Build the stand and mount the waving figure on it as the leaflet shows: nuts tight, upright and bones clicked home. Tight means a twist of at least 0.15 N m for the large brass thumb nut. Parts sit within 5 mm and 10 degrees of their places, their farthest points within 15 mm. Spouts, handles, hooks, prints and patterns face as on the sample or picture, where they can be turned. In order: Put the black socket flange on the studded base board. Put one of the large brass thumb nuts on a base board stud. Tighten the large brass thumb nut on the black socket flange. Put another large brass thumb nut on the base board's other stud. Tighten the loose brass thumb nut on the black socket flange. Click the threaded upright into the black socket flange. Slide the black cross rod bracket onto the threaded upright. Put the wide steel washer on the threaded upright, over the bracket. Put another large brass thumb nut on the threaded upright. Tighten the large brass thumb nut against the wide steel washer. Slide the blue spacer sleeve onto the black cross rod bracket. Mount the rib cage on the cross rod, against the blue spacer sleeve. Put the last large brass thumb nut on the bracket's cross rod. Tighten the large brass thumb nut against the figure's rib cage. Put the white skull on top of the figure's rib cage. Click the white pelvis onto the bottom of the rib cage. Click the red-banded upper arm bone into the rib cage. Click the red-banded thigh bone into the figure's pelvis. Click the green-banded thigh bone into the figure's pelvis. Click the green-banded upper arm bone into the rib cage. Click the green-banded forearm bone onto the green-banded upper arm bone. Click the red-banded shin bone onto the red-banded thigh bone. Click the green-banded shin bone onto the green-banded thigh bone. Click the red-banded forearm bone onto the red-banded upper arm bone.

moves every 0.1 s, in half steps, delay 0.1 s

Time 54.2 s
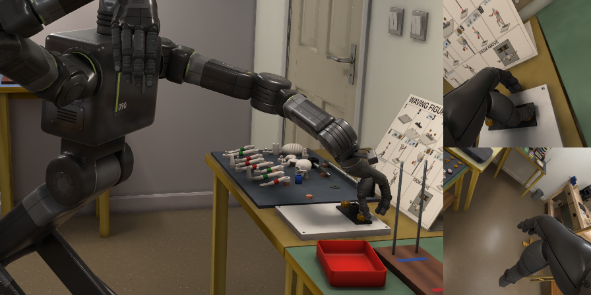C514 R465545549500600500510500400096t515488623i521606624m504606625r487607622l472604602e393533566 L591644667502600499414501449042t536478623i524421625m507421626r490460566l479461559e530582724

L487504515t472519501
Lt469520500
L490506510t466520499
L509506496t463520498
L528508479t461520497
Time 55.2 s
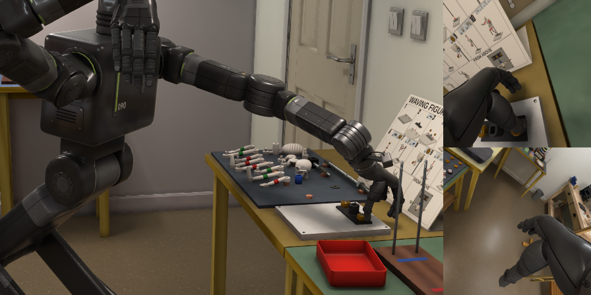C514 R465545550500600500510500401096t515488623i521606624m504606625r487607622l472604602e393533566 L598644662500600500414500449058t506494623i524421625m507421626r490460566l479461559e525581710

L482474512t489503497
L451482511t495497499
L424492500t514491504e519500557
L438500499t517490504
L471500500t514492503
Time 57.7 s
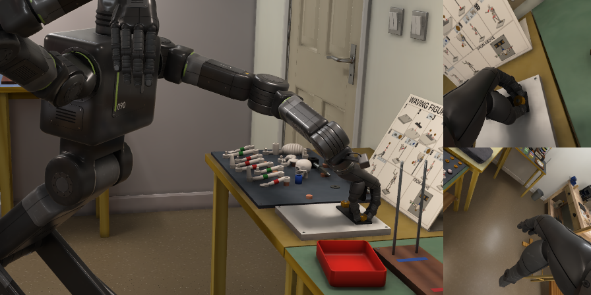C514 R465545550500600500510500401096t515488623i521606624m504606625r487607622l472604602e393533566 L585645662500600500414500450015t516469624i524440625m507437625r490460560l479460553e528583720

L499498504500514500500t502473489i497513495m499515493r500499498l500499498
L497498505498528500500t501474490i498513495m499515494r500499498
L497498505498538500500t501473489i498514495m499515493l500499499
L499498504500540500500t500472488r500499499l500499499
L498498502500540500500
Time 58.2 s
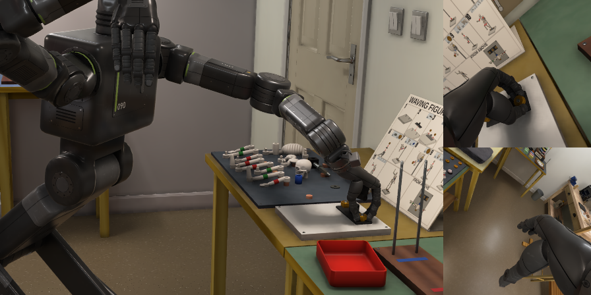C514 R465544550500600500510500401096t515488623i521606624m504606625r487607622l472604602e393533566 L585645662500600500404500471015t519469624i524439625m505439625r490459557l478459551e530583728

L498498502500540500500t498471488i497515494r499498499e508492535
L500500502500540500500
L500498500500538500500t496471488i497516494
L498498500498530500500t494471488m500511495
L498498500498522500500
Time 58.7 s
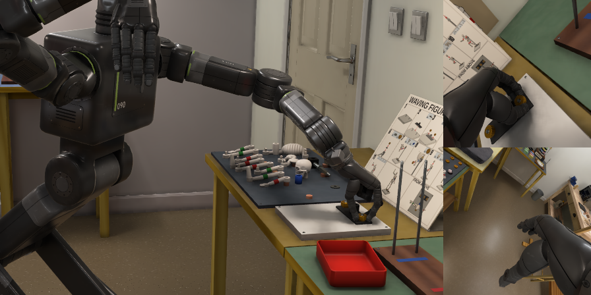C514 R465544550500600500510500401096t515488623i521606624m504606625r487607622l472604602e393533566 L585645663500600500400500503014t521468624i524438626m505441624r490458556l478459551e531582736

L498498500500516500500
L500498502500496500500t491472488
hold
hold
Lt490472488
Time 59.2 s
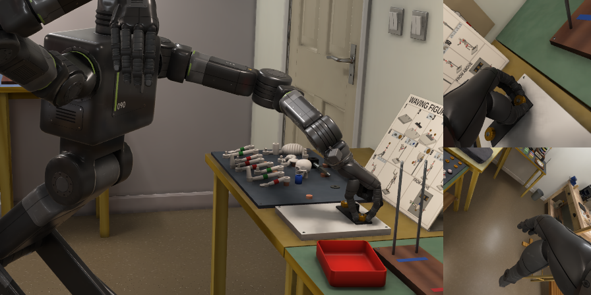C514 R465545550500600500510500401096t515488623i521606624m504606625r487607622l472604602e393533566 L585645662500600500400500504014t521468624i525439625m505440625r490458556l478459551e531582737

hold
Lt495483494i498510497m501507497
Lt499497499i500502499m500501499
Lt500501500i500499500m500499500
Lt499501500i500498500m500498500
Lt499501500i500498500m500498500
L498498502t499502500i500497500m500497500
Lt497507500i500492500m500492500r500501502l500501501
Lt495507500i499493500m501491500r500501504l500501503
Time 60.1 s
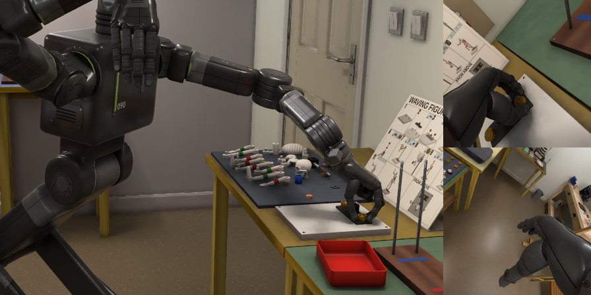C514 R465545550500600500510500401096t515488623i521606624m504606625r487607622l472604602e393533566 L585645662500600500400500504021t521472624i525435625m504436625r490458556l478459551e531582737

Lt495504500m502495500r501503505l501503504
Li499499500r500501506l501501505
hold
Lr500499503l500500503
Lr500500502
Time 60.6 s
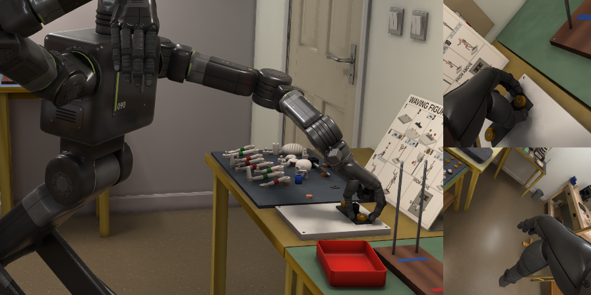C514 R465545550500600500510500401096t515488623i521606624m504606625r487607622l472604602e393533566 L585645662500600500400500504033t516477624i524430625m506429625r490460565l478461558e531582737

Lr500500502l500500502
Lm500500501
hold
hold
L499498504
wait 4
L498480502
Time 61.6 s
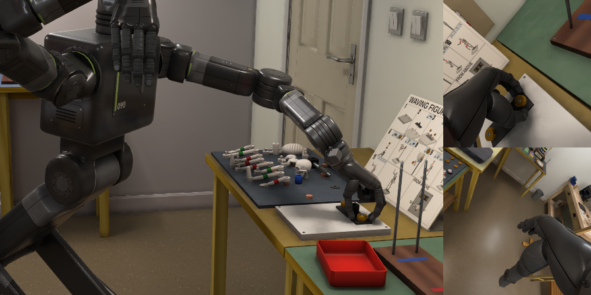C514 R465545550500600500510500401096t515488623i521606624m504606625r487607622l472604602e393533566 L585645663500600500400500504033t516477624i524430625m506429626r490460566l478461559e531582737

L499460506i500499500m500499500
L501446531500496500500
L503450559498492502500
L506460593498490502500e503474579
L508470613498490502500e496476593
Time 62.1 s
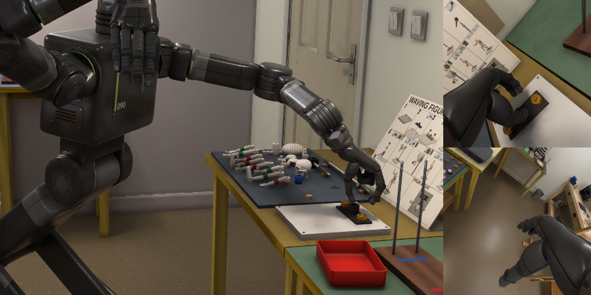C514 R465545550500600500510500401096t515488623i521606624m504606625r487607622l472604602e393533566 L586635671500600499400500501034t516477624i524429625m506429626r490460566l478461559e532578743

L507484625500490502500e487486599
L509494625500490502500e480492596
L507504625500490502500e475496591
L507506627500488502500e469494591
L507506627500488500500e464494586
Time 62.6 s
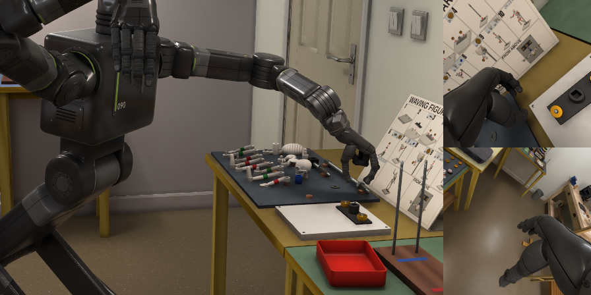C514 R465545550500600500510500401096t515488623i521606624m504606625r487607622l472604602e393533566 L588633702498600499400498491034t516477624i524429625m506428626r490460566l478461559e529574769

L506508628502490500500e459496583
L505506624502490500500e456494577
L505508624500490500500e458490569
L504508614500490498500
L502506602500490498500
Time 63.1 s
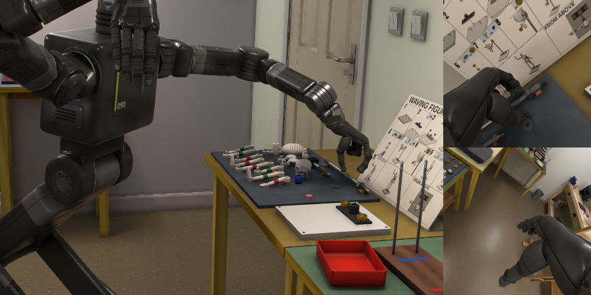C514 R465545550500600500510500401096t515488623i521606624m504606625r487607622l472604602e393533566 L591636738499600500402499481034t516477624i524429625m506428626r490460566l478461559e516572793

L500506586500490498500
L501508571500492498500
L501516543
L500522520502498500500
L499516506
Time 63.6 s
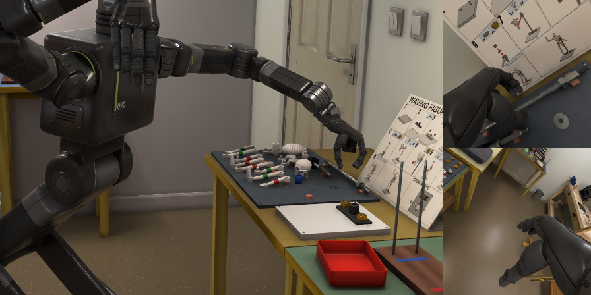C514 R465544550500600500510500401096t515488623i521606624m504606625r487607622l472604602e393533566 L591640753500600500403500476034t516477624i524429625m506428626r490460566l478461559e510572800

hold
hold
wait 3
L499498496
hold
hold
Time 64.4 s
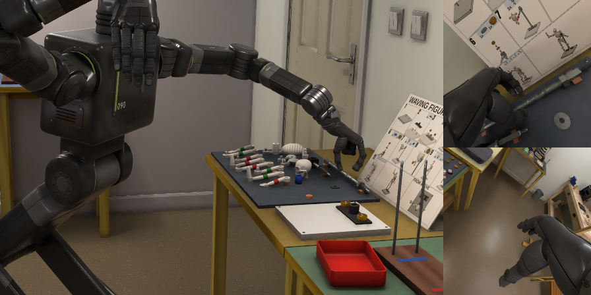C514 R465544550500600500510500401096t515488623i521606624m504606625r487607622l472604602e393533566 L591641753500600500403500475034t516477624i524429625m506428626r490460566l478461559e511572799

hold
L498510500
L498524500m500501500
L498530500t500495499i499503499m500503499r500500499
L500526500t499499500i500502500m500502500r500501500
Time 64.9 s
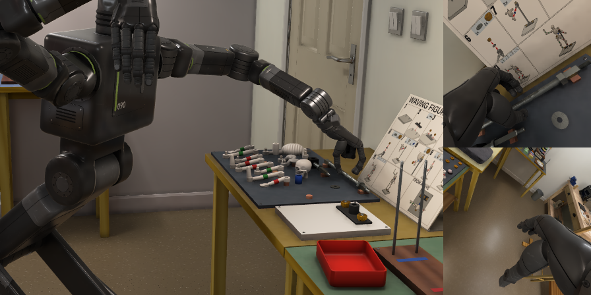C514 R465544550500600500510500401096t515488623i521606624m504606625r487607622l472604602e393533566 L591645753500600500403500475032t516476624i524429625m506430625r490460566l478461559e511574799

L498516500t500497500i500502500m500502500r500500499
L498504500t500501500i500500501m500499500r500500501
Lt500501500m500499500
Lt500499500i500502500m500503500
Lt500496501i500507500m500505500
Lm500505500
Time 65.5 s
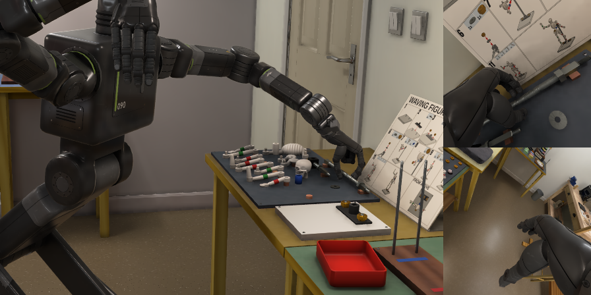C514 R465544550500600500510500401096t515488623i521606624m504606625r487607622l472604602e393533566 L591647753500600500403500475028t515475624i524432626m506432625r490460566l478461559e511574798

Lt500496500i500506500m500505500
Lt500494500i500507500m500505500
Li500507500m500505500
Lt500495500i500507500m500505500
Lt500494500i500501499m500505500
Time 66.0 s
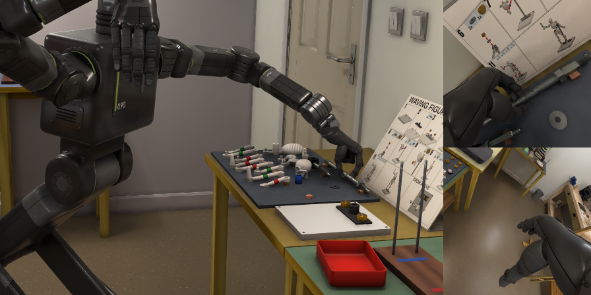C514 R465544550500600500510500401096t515488623i521606624m504606625r487607622l472604602e393533566 L591647753500600500403500475012t516467625i524441627m506440626r490460566l478461559e511574798

Lt499494500m500501500
Lt500490496i498510497m500505497r500500499
Lt502480491i497516495m499510494r500500497l501500497
Lt503473487i496520493m499515492
Li496517493m499513494r500500497
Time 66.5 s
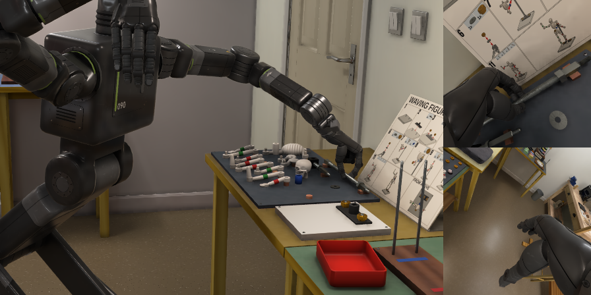C514 R465544550500600500510500401096t515488623i521606624m504606625r487607622l472604602e393533566 L591647753500600500403500475007t515465624i524444626m506443625r490460564l479461558e511574798

Lr500500497l501499498
Lt504472488r500500497l501499498
Lr500500497l500500498
Lr500500497l500500498
hold
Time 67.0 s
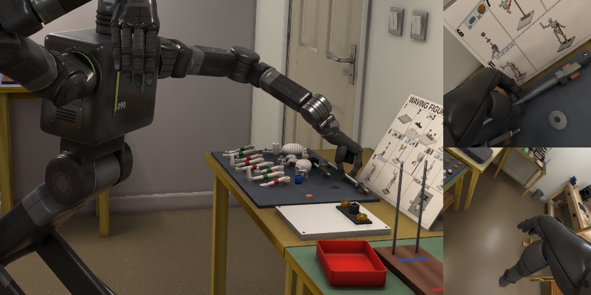C514 R465544550500600500510500401096t515488623i521606624m504606625r487607622l472604602e393533566 L591647753500600500403500475006t515465624i524444626m506443625r490460560l479460554e511574798

Lt504472487r500499497l500499498
hold
L500494502
Lr499499499l500499499
hold
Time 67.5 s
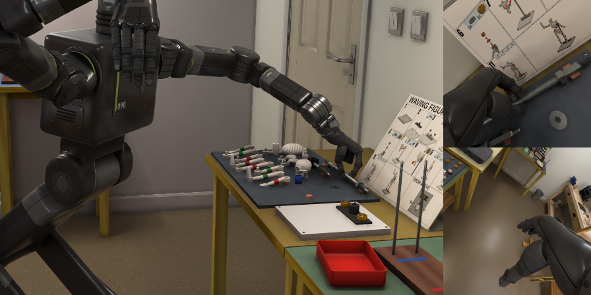C514 R465544550500600500510500401096t515488623i521606624m504606625r487607622l472604602e393533566 L591647753500600500403500475006t515465624i524444626m506443625r490459557l478459552e511574798

hold
L498476498t504472488r500498499
L499458496496500501500
L501440485485504499500
L502432471473506498500
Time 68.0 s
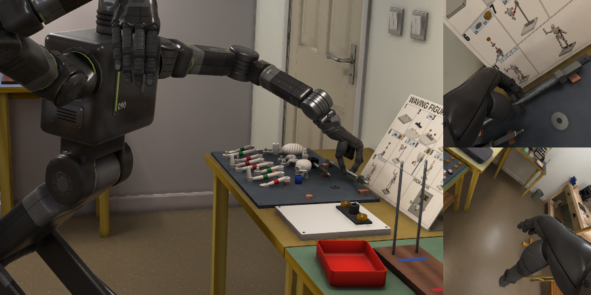C514 R465544550500600500510500401096t515488623i521606624m504606625r487607622l472604602e393533566 L591641752500600496403499476006t515464624i524444626m506443625r490457556l478458551e510573800

L503428456462508496500
L504430444454510496500e485484516
L503434438450512495500e487488513
L501438432448510495500e492492508
L499440429448510495500e495496505
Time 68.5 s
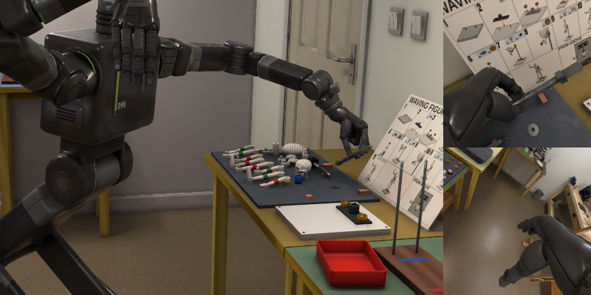C514 R465544550500600500510500401096t515488623i521606624m504606625r487607622l472604602e393532566 L592624736501590457401495486006t514464624i524444626m506443625r490457556l478458551e507570803

L499442429450510495500
L496446427450508495500
L496448425450506495500
L493454422447506493500
L491458420449502491500
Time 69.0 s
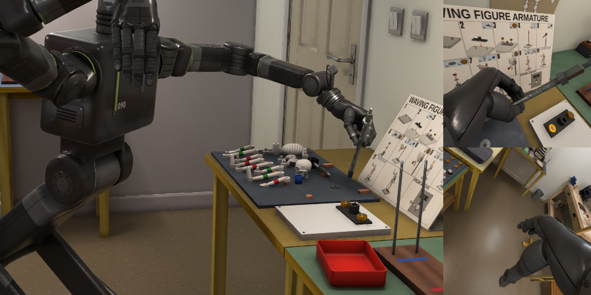C514 R465544550500600500510500401096t515488623i521606624m504606625r487607622l472604602e393533566 L592610715500561421400495496006t514464624i524444626m506443625r490457556l478458551e508571803

L488466427455498491500
L485470432464496494500t507472488m499513493
L482472434468494495500e504558483
L480472435470492494500
L481474443472488496500
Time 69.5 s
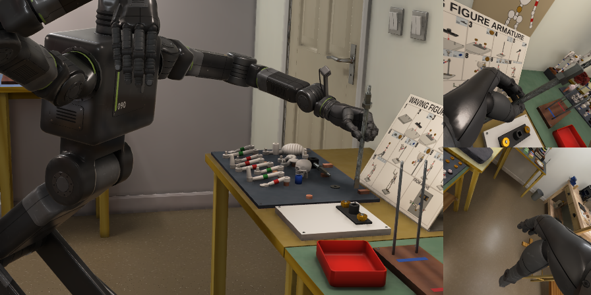C514 R465545550500600500510500401096t515488623i521606624m504606625r487607622l472604602e393533566 L588603696506533406400499493006t514464624i524444626m505443625r490457556l478458551e509584798

L484468444472486494500
L480464439472484494500
L475460434470480494500e480624418
L477460440472478494500
L481466453476480495500
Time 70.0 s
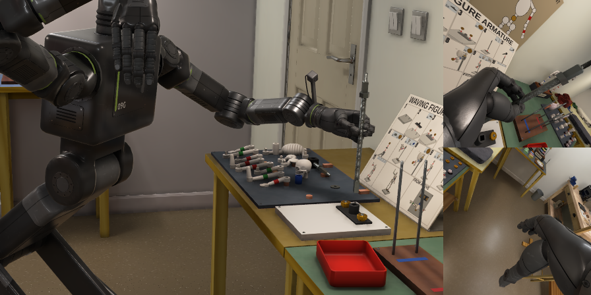C514 R465544550500600500510500401096t515488623i521606624m504606625r487607622l472604602e393533566 L584595680522508403402499478006t514464624i524444626m505443625r490457556l478458551e505613781

L487486470483486498500
L493506487
L498516498498498498500
L498512502
L498508500
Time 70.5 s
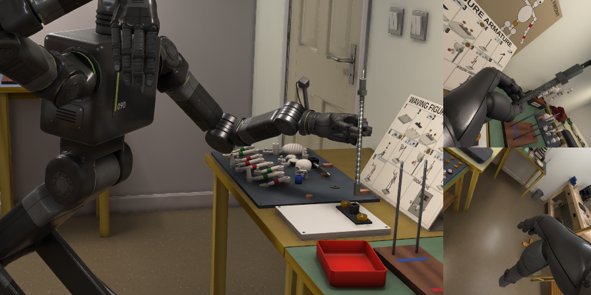C514 R465544550500600500510500401096t515488623i521606624m504606625r487607622l472604602e393533566 L582596676528501404404498472006t514464624i524444626m505443625r490457556l478458551e500623772

L498504500
L498502500
L497502503
L497502503
L498502502
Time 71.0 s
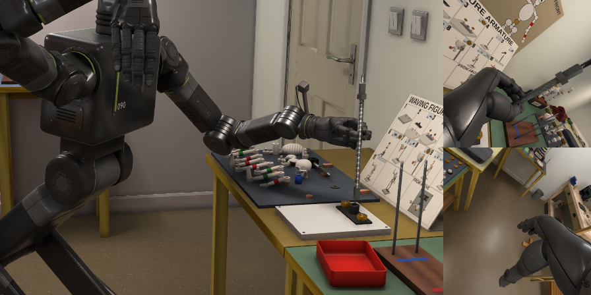C514 R465545550500600500510500401096t515488623i521606624m504606625r487607622l472604602e393533566 L582598675528501404404499472006t514464624i524444626m505443625r490457556l478458551e499624772

hold
L498500500
hold
L498500502
L498496502498500500500
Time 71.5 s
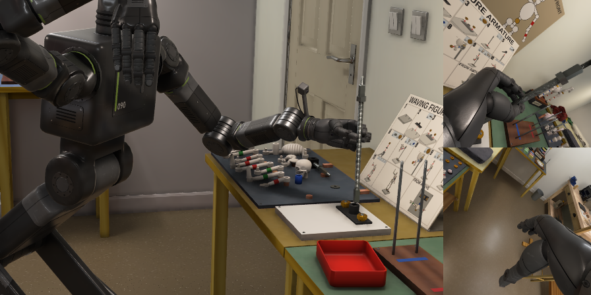C514 R465545550500600500510500401096t515488623i521606624m504606625r487607622l472604602e393533566 L582599675528501404404499472006t514464624i524444626m505443625r490457556l478458551e498625771

L498496502
Lt508472488
hold
hold
hold
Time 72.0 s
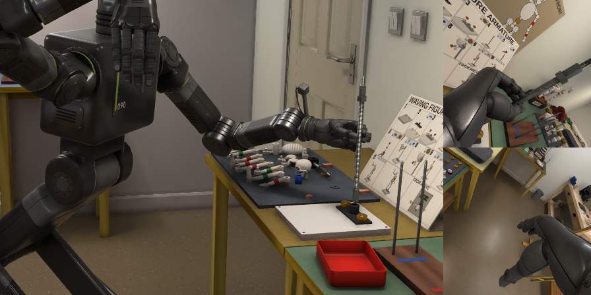C514 R465545550500600500510500401096t515488623i521606624m504606625r487607622l472604602e393533566 L582599675528500404404498472006t515464624i524444626m505443625r490457556l478458551e498625771

hold
L497496503
hold
hold
L498496502
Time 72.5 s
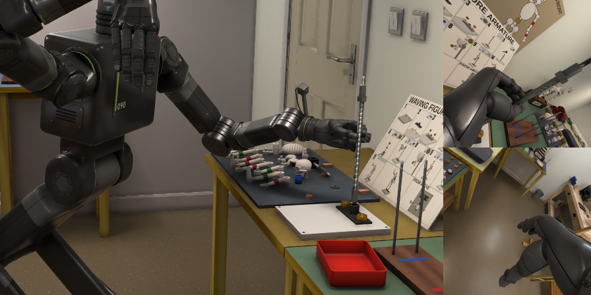C514 R465545550500600500510500401096t515488623i521606624m504606625r487607622l472604602e393533566 L582599675528500404404498472006t515464624i524444626m505443625r490457556l478458551e498625771

hold
hold
L498500498
L500502498
L500502498
L498500500
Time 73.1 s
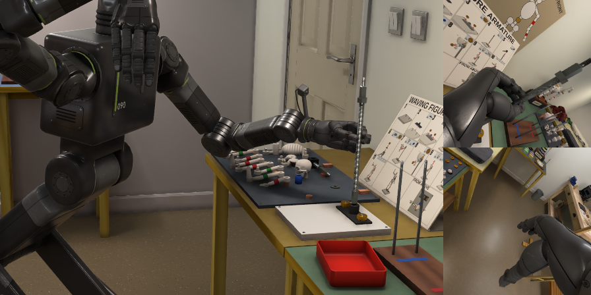C514 R465545550500600500510500401096t515488623i521606624m504606625r487607622l472604602e393533566 L582600675528500404404498472006t515464624i524444626m505443625r490457556l478458551e498626770

L497502503
L498502502
L498502502
L498502502
L498504502500498500500
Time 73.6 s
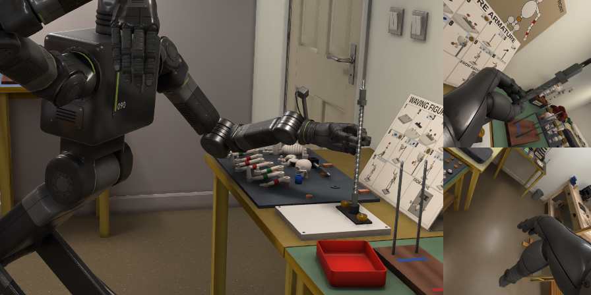C514 R465545550500600500510500401096t515488623i521606624m504606625r487607622l472604602e393533566 L582602675528500404404498472006t515464624i524444626m505443625r490457556l478458551e497626770

L498504502498498500500
L498504502498498500500
L499502504498498500500
hold
L498498502
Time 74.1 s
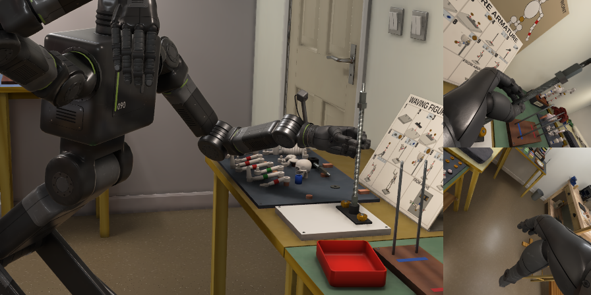C514 R465545550500600500510500401096t515488623i521606624m504606625r487607622l472604602e393533566 L582603675530500405405497470006t515464624i524444626m505443625r490457556l478458551e495628769

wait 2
Lt507466483i496519492m500515492
Lt508465482i496519491
L498498502i495520491m499516491
L498502502t507465482
L498506502
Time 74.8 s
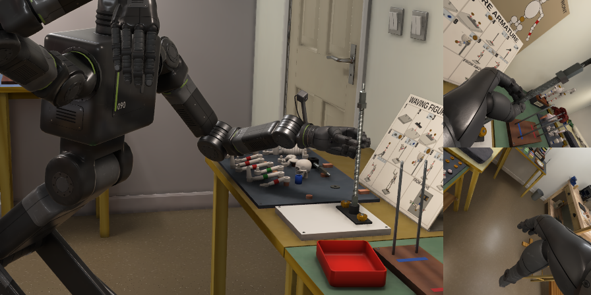C514 R465545550500600500510500401096t515488623i521606624m504606625r487607622l472604602e393533566 L582604675530500405405497470005t517465624i527445626m510444624r490457556l478458551e495628769

L498508502
L498508502
L498508502
L498506500
L498506500
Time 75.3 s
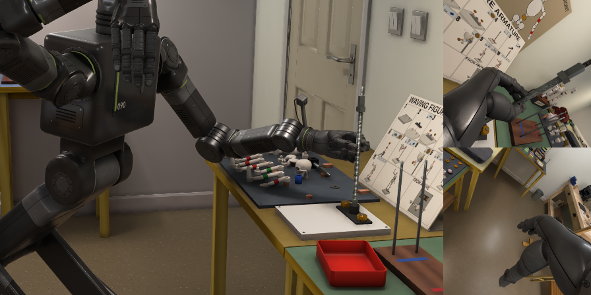C514 R465545550500600500510500401096t515488623i521606624m504606625r487607622l472604602e393533566 L582607675530500405405497470005t517465624i528446626m510444624r490457556l478458551e493630768

L498506502
L498510502
L500514502
L500518502
L500522502t505464481
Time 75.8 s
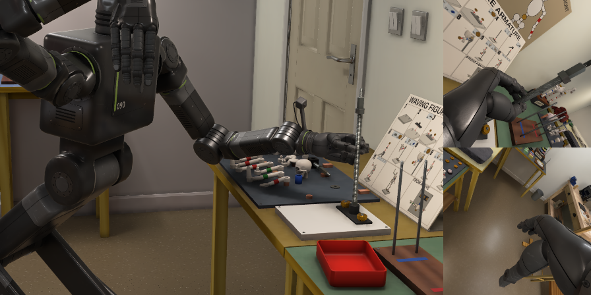C514 R465544550500600500510500401096t515488623i521606624m504606625r487607622l472604602e393533566 L582608675530499404404498470005t518465624i529445626m510444624r490457556l478458551e492630767

L500526502
L502528502
L502532502
Lt499467483i490520491m495516491
L502498502500500500500
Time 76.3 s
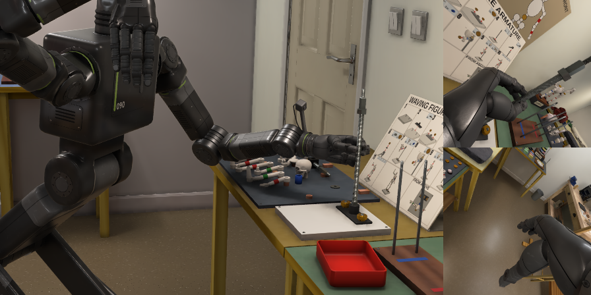C514 R465544550500600500510500401096t515488623i521606624m504606625r487607622l472604602e393533566 L582609675530497405404499470005t521463624i530443626m510442625r490457556l478458551e491631766

L500498502502500502500
hold
hold
L498502502500500502500
hold
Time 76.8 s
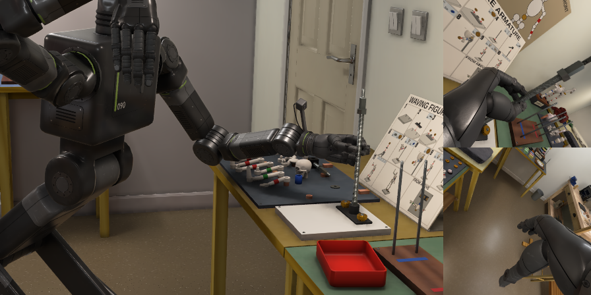C514 R465545550500600500510500401096t515488623i521606624m504606625r487607622l472604602e393533566 L582608675530498405405499470005t519463624i530444626m509443625r490457556l478458551e492631767

L500498502500500500500
Lt502466483
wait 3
L500496502
hold
hold
Lt503465482m496515493
hold
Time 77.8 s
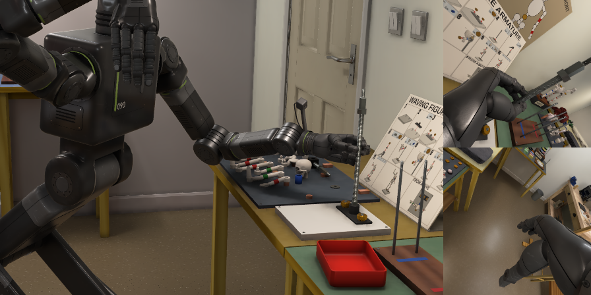C514 R465544550500600500510500401096t515488623i521606624m504606625r487607622l472604602e393533566 L582608675530498405405498470005t519464624i529444626m507443625r490457556l478458551e492631767

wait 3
L498500502t503473488i492516493m502513493
Lt501490497i497505498m501504498
Lt500501500i500499500m500499500
Lt500501500i501499500m499499500
Lt500501500i501498500m499498500
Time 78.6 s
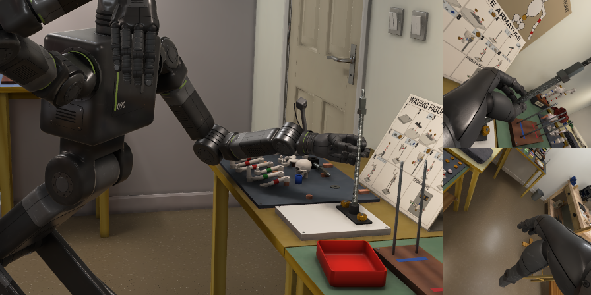C514 R465544550500600500510500401096t515488623i521606624m504606625r487607622l472604602e393533566 L582608675530498405405498470009t518466624i529443626m503442626r490457556l478458551e492631767

Lt500502500i500498500m499498500
Lt499505499i499494499m500495499r500501501l500501501
Lt498505500i498492499m502494500r500501502l500500503
Lt498503500i496495499m502496500r500502506l500501504
Lm503499500r500501504l501503504
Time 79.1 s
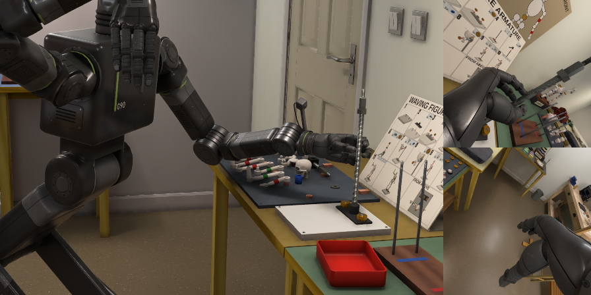C514 R465544550500600500510500401096t515488623i521606624m504606625r487607622l472604602e393533566 L582608675530498405405498470020t517471624i528436625m503436625r490458558l478459553e492631767

L499500504t499502500i497498500m502497500r500501507l501502505
L492502520500500502500m502497500
L487504542505500503500t499503500i499497500m501497500r500501503
L486508565513500505500t499508500i499493500m501493500r500500501l500500501
L487510583524500507500t499509500i500492500m500492500r500500501
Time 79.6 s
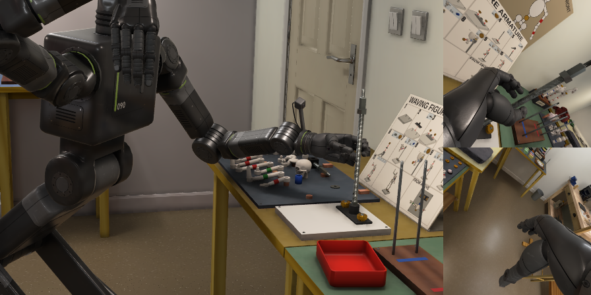C514 R465545550500600500510500401096t515488623i521606624m504606625r487607622l472604602e393533566 L581609680530501405405497470027t515474624i524432625m506432625r490460565l479461559e490628776

L490514596537502508500m500494500
L493520606543502511500t500503500e514378628
L495524610546502512500i500499500
L497526607548502514500
R500500500 L497524607548500514500
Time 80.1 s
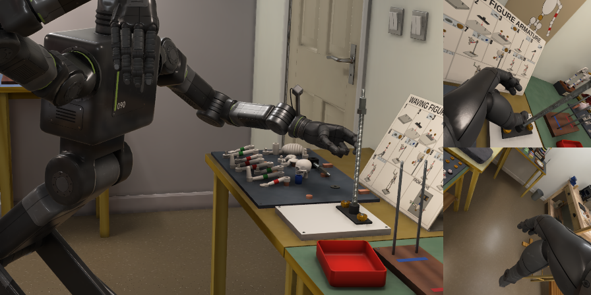C514 R465544550500600500510500401096t515488623i521606624m504606625r487607622l472604602e393533566 L579616707527536411404499471042t515482624i524425625m506425625r490460566l478461559e493598805

L497524607548500514500
L495524608548502514500
L495524608546502512500
L493524608546500512500
L489524609546500512500
